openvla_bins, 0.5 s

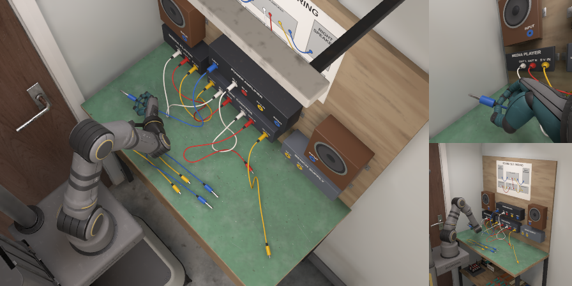R -250 -138 1691, -68 -27 68, 51 -84 17, 0, tips 15 30 90, 16 43 92, 5 38 52. Base. Camera 1593, 0 -39 -92

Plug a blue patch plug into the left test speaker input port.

143 111 121 122 147 196 0 128 128 128 128 127 127 128 128 128 128 128 128
